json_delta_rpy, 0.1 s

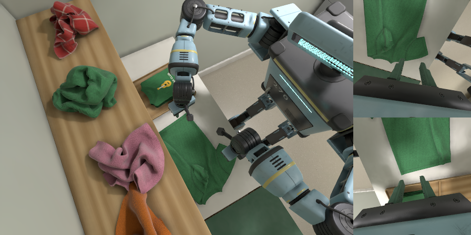R 495 -211 172, 0 1 -100, 99 11 0, 41. L 406 59 200, -1 0 -100, -99 -14 1, 41. Base. Camera 683 82 1044, -17 -30 -94, -88 48 0

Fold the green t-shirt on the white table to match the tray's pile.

{"right": {"position": {"x": -4.1, "y": -1.9, "z": -9.2}, "rotation": {"roll": 0.0, "pitch": 0.0, "yaw": 0.2}, "grip": 0.34}, "left": {"position": {"x": -5.3, "y": -1.3, "z": -10.5}, "rotation": {"roll": -0.2, "pitch": 0.0, "yaw": 2.5}, "grip": 0.34}}
